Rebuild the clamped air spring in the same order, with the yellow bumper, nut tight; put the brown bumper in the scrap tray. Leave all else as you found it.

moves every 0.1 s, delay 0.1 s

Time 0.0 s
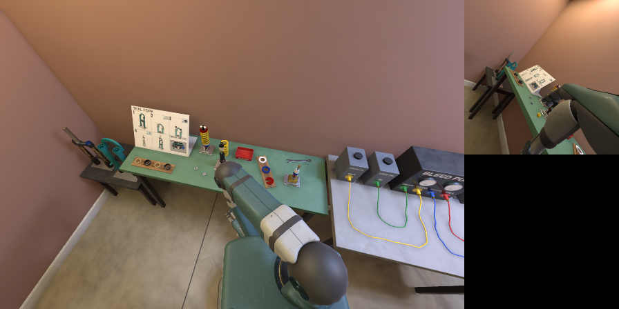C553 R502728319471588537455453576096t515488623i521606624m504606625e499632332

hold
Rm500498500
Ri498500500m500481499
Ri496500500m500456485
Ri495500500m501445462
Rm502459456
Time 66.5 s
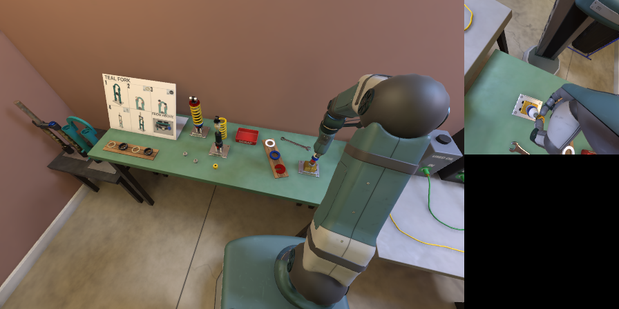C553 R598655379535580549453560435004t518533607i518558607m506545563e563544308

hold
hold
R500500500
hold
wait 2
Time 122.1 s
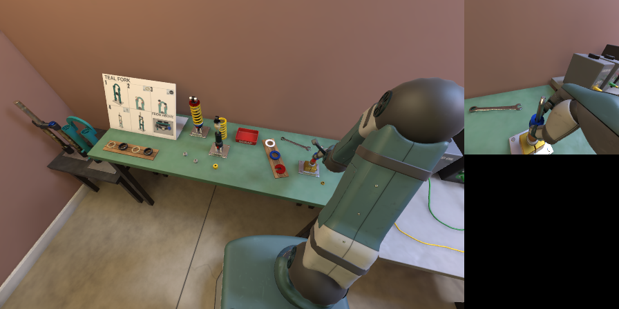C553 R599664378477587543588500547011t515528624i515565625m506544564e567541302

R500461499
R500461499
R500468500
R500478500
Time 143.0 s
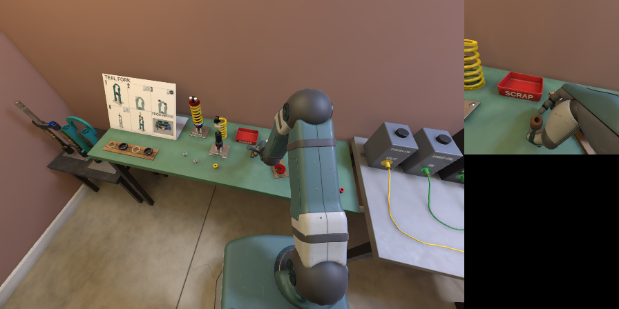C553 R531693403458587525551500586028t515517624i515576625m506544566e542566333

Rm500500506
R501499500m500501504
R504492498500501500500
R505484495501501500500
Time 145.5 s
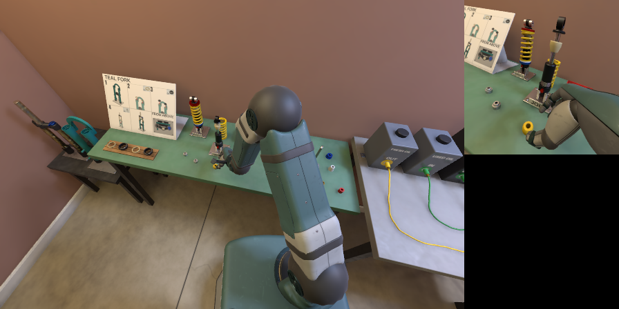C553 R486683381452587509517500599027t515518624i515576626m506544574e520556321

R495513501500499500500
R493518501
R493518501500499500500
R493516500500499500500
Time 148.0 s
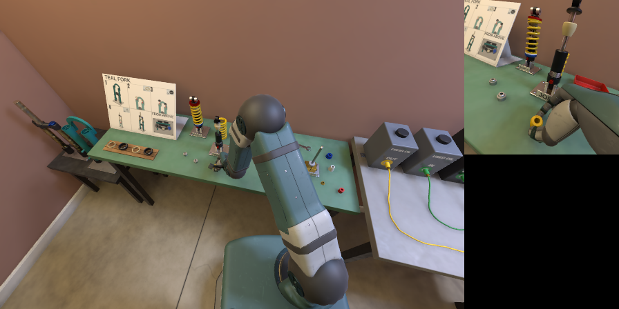C553 R481693381451587507515500599011t515526624i516560625m506544570e516564326

Rm500500497
hold
R500498500i501490497m500500497
R501489500
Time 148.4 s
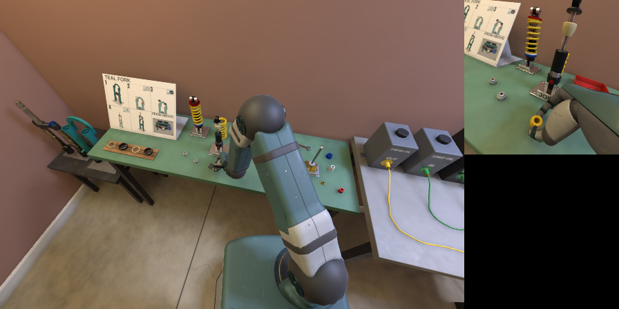C553 R481693381451587507515500599011t516526624i516560625m507544567e516564326

R504478500m500500497
R517469499500503500500
R530466499500506500500
R539465498500508500500m500501498
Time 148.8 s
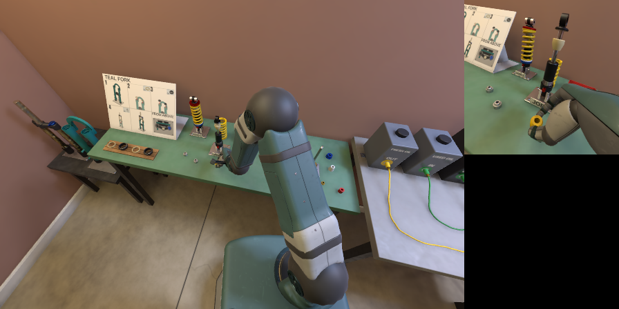C553 R488681381452587510519500598011t516526624i516560625m507544564e522554320

R543467498500509500500
R544467499500509500500
R544468499499509500500
R545468499499510500500
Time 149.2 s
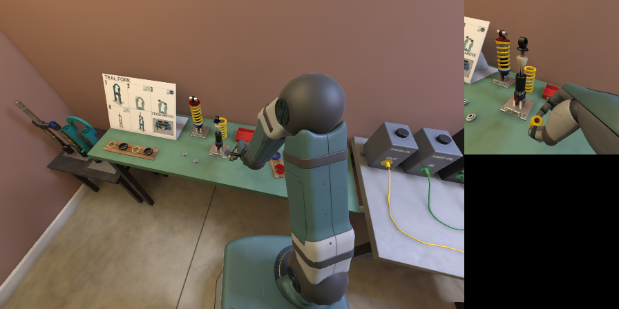C553 R507666381453587516533500595012t516526624i516560625m507545562e534542308

R546468499500510500500
R546467499500510499500
R546467499500510499500
R546469499500511500500
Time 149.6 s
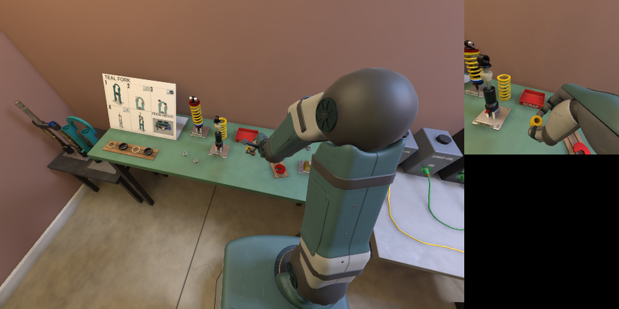C553 R526652380457587523547500588012t516526624i516560625m507545562e542534294

R547471499500511500500
R551478499500512499500
R554486499500513499500
R556493499499514500500
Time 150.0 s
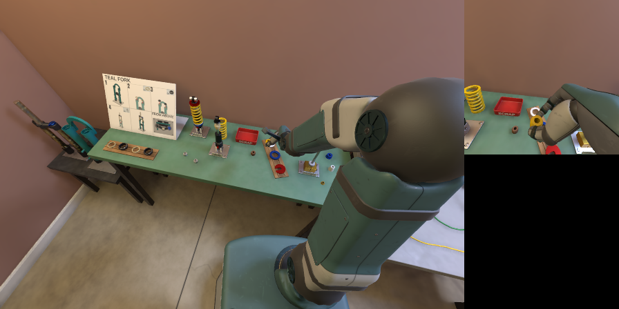C553 R546643379461587531561500579012t516526624i516560625m507545562e547531283

R558498499499514500500
R558500499500513499500
R558500499500513499500
R558500498500513499500
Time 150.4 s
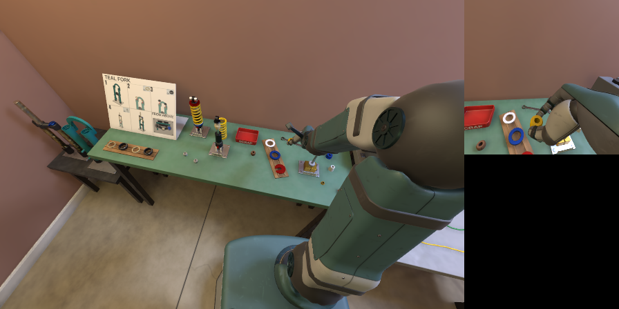C553 R569642379468587537576500565012t516526624i516560625m507545562e551531283

R559501498500513499500
R557501498500512499500
R553502498500511500500
R539506499500508500500
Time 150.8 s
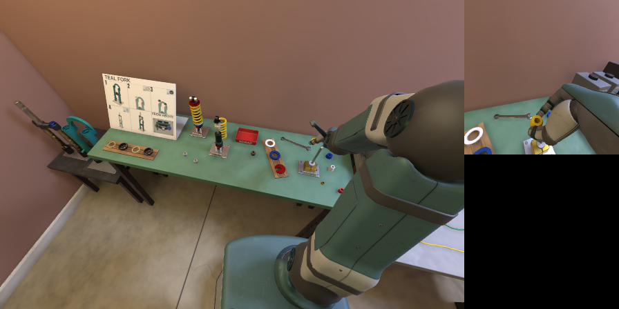C553 R592642378475587542586500551012t516526624i516560625m507545562e557532286

R524511499500505499500
R512508499
R505503499
hold
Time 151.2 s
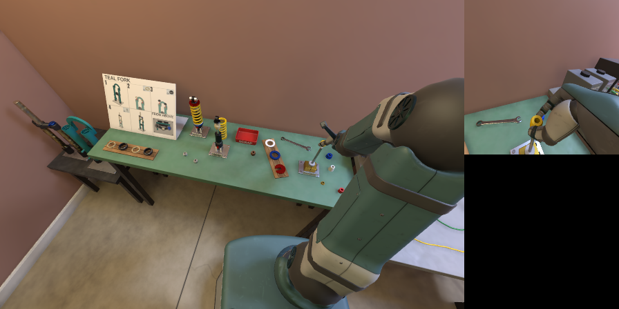C553 R599645378477587543588500547012t516526624i516560625m507545562e560534289

hold
hold
R502505501
R502509501
R502512501
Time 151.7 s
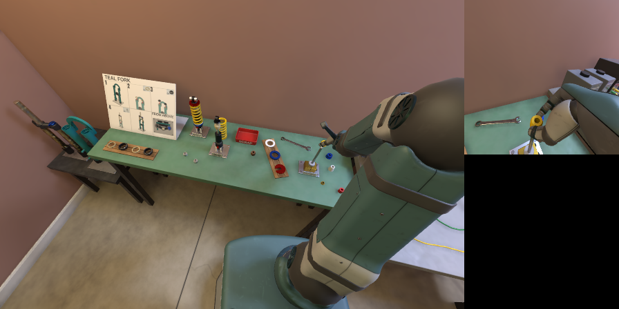C553 R599646378477587543588500547012t516526624i516560625m507545562e561534291

R501513500
R500515500
R500519500
R500527500
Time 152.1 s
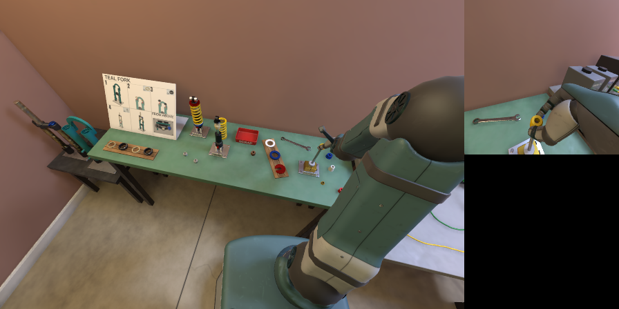C553 R599652379477587543588500547012t516526624i516560625m507545562e564537296

R500533500
R500535500
R500535500
R500534500
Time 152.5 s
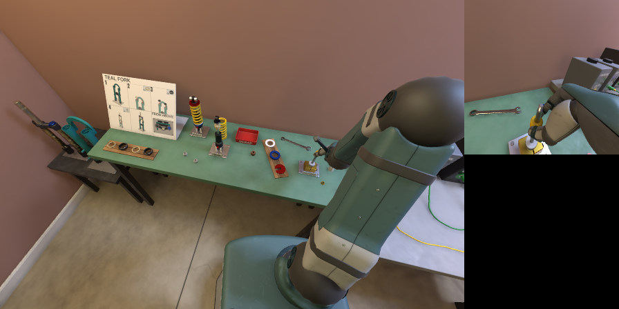C553 R599667379477587543588500547012t516526624i516560625m507545562e569544307

R501531500
R501523500
R500515500
R500508500
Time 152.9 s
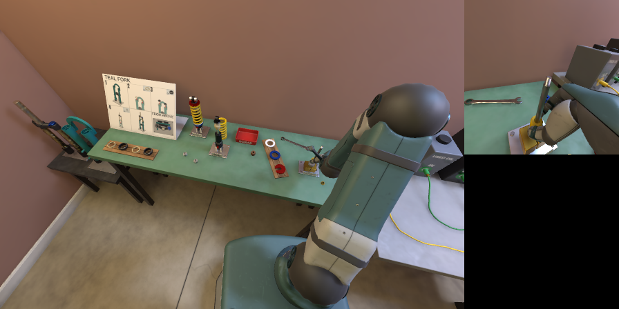C553 R599678379477587543588500547012t516526624i516560625m507545562e574552314

hold
hold
hold
Rt501508498i501493498
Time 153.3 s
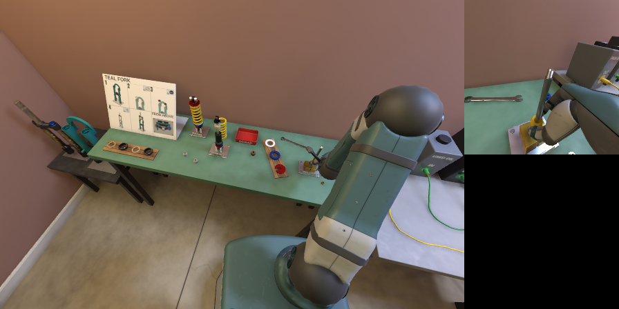C553 R599680379477587543588500547012t516526624i516560625m507545562e574552315

Rt500503499i500498499
Rt500499500i500501500
Rt500497500i500503500
Rt500495500i500505500
Rt500490500i500513500m500499505
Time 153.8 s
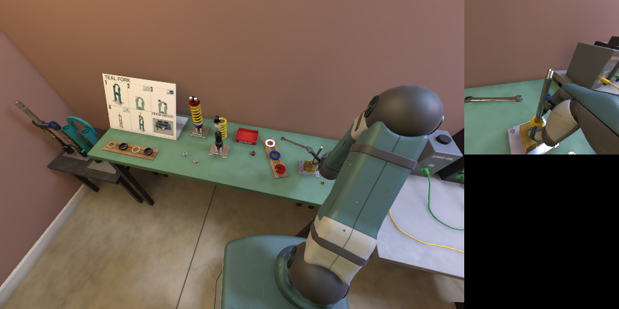C553 R599680379477587543588500547017t516523624i515564625m507545562e574552315

Rt500495500i500510500m500499504
Rt500499500m500499508
Rm500499507
hold
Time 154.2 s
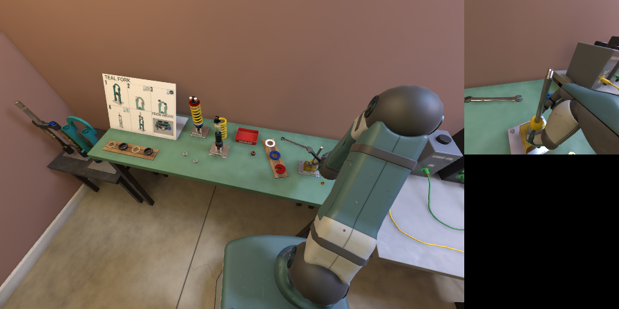C553 R599680379477587543588500547025t516519624i515574625m507544571e574552315

R500498499t499501500m500500503
R502491495500501500500
R506484490500503500500m500500501
R514486479500505500500
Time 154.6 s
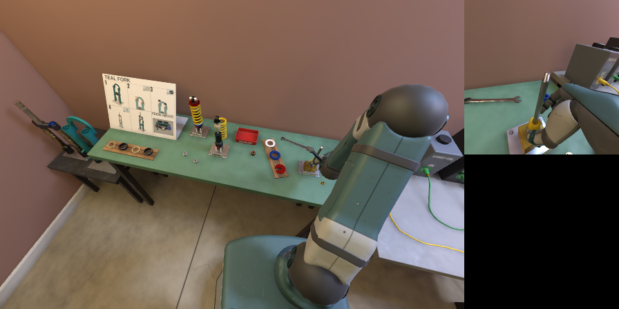C553 R601676376478587544589500546024t515519624i515574625m507543573e573549311

R522493470500508500500
R528503464500510500500
R531510462500511500500
R532513461500512500500
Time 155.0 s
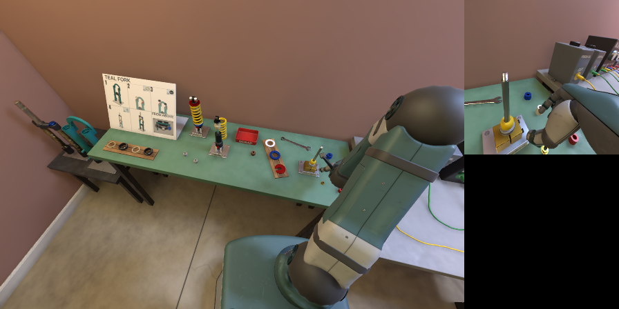C553 R611676362484587547594500533024t515520624i515574625m507543574e578548306

R531513461500512500500
R530512462500511500500
R529512464499511500500
R523509472499509500500
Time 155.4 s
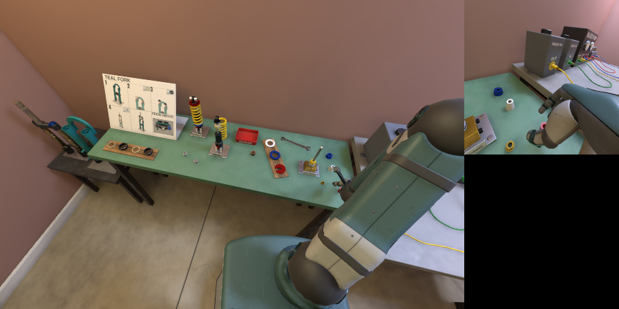C553 R624682347492587549599500516024t515520624i515574625m507543574e588551302

R516506481500506500500
R508503489
hold
hold
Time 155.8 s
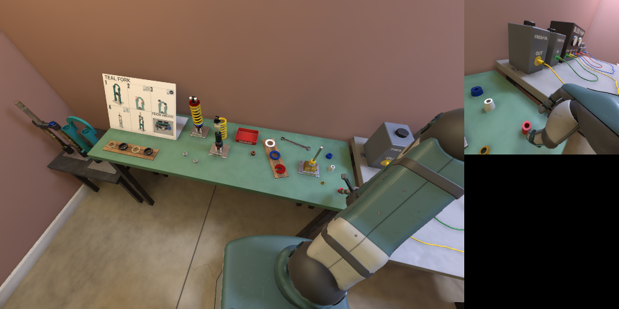C553 R628683342495587549599500511024t515520624i515574625m507543574e591552300

R501500500
R501500500500500500500
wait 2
R500506503500499500500
R500513507
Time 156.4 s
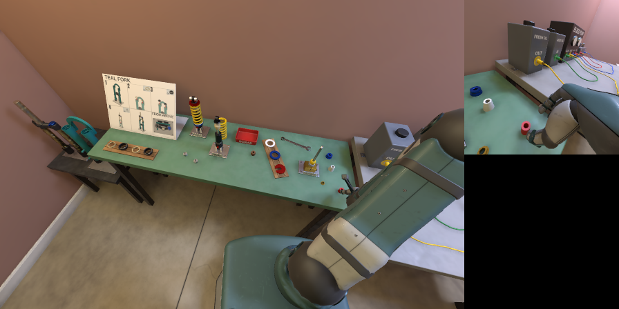C553 R628684342495587549599500511024t515520624i515574625m507543574e592553301

R499518510500498500500
R498518511500498500500
R498515509500498500500
R499511506
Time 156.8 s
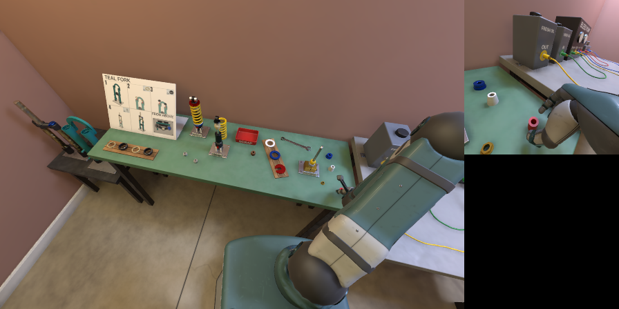C553 R628691346493587548599500514024t515520624i515574625m507543574e595560306

R500506503
hold
hold
Rt500505500i500495500
hold
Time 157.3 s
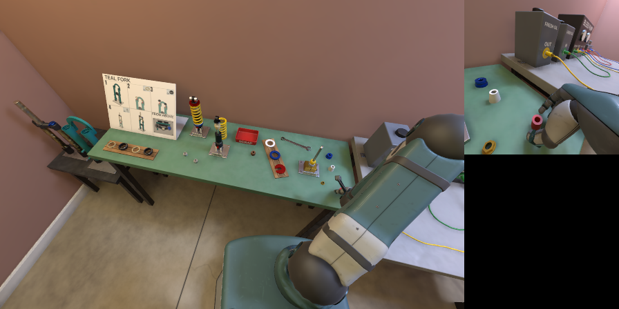C553 R628693347493587549599500514023t515521624i515573625m507543574e596561307

Ri500495500
Rt500504500i500495500
Rt500504500i500495500
Rt500504500i500495500
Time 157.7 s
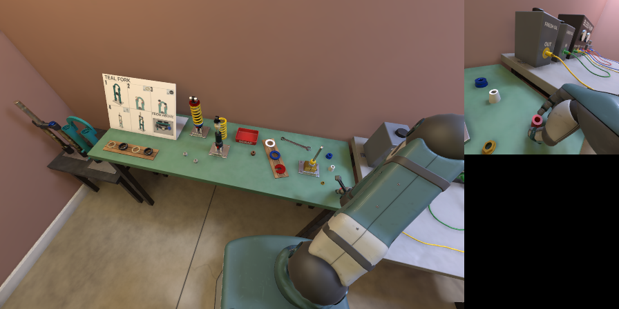C553 R628693347493587549599500514014t515526624i516566626m507543574e596561307

Rt500504500i500495500
Rt500504500i500495500
Rt500504500i500495500
Rt500501499i500497499
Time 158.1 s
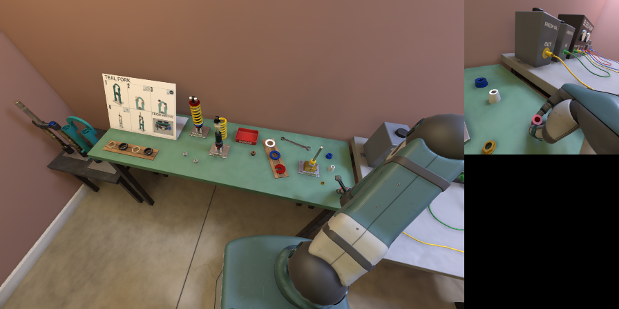C553 R628693347493587549599500514008t515529625i515562626m507543574e596561307

Rt500505499i501494498m500500499
Rt501509497i502491496m500500497
Rt501511497i502491497
Rt501512497i501491497m500500497
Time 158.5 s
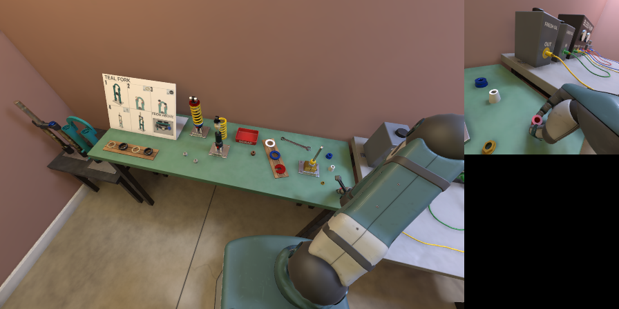C553 R628693347493587549599500514007t515530624i516560625m507543571e596561307

Rt501511497m500500497
Rm500500497
Rm500500497
hold
R500498500m500500497
